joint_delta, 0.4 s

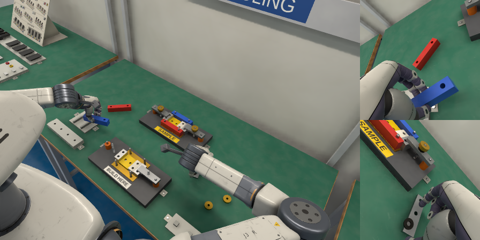R joints 79 50 -99 117 37 -67 80, 530 -174 47, 0 -1 -100, 100 2 0, 38, tips 15 10 124, 15 83 125, 6 43 74, -10 40 66, -21 39 60. L joints 70 65 -81 113 45 -67 65, 557 302 86, 0 1 -100, -99 -15 0, 17, tips 15 -31 124, 24 -62 126, 6 -63 126, -10 -42 56, -22 -41 51. Torso joints 665. Base. Camera -2 -305 832, 66 25 -70, 40 -92 4

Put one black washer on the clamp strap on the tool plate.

R501500501501500498501499t500500500i500500500m500500500r500501499l500500500 L514426486574488461506485t502483494i498510497m500509496r500501500l500500500 T499 B500500500
